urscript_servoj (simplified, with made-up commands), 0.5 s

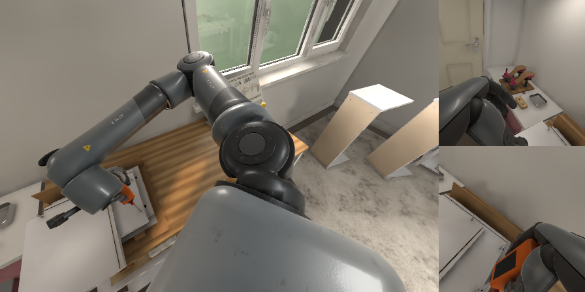R joints 76 63 -79 126 -131 92 -68, 464 -119 1012, 5 2 -100, 87 -50 4, 35, tips 7 21 122, 26 70 125, 6 76 125, -14 67 121. L joints 74 93 -68 138 -136 65 -38, 522 169 1137, 52 -48 -71, -68 -74 0, 49, tips 17 -14 124, 27 -80 125, 6 -80 125, -16 -81 121. Torso joints 729. Base. Head -64 49. Camera 84 -70 1485, 28 -59 -76, -90 -43 0
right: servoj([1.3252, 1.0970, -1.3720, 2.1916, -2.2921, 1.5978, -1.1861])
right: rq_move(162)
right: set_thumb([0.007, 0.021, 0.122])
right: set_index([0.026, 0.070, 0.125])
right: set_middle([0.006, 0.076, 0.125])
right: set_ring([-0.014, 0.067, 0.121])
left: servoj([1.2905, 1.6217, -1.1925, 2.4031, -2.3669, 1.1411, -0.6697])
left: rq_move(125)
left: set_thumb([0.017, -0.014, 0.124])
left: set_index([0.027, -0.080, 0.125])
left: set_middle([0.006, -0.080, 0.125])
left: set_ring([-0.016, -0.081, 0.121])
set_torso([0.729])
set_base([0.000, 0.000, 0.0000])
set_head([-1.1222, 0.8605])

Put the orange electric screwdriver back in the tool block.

right: servoj([1.3347, 1.2709, -1.3123, 2.1993, -2.1931, 1.6270, -1.1722])
right: rq_move(201)
right: set_thumb([0.016, 0.056, 0.112])
right: set_index([0.024, 0.049, 0.118])
right: set_middle([0.006, 0.063, 0.121])
right: set_ring([-0.014, 0.066, 0.122])
left: servoj([1.2904, 1.6182, -1.1930, 2.4014, -2.3686, 1.1429, -0.6694])
left: set_index([0.026, -0.080, 0.125])
set_base([0.000, 0.000, 0.0001])
set_head([-1.1207, 0.8605])
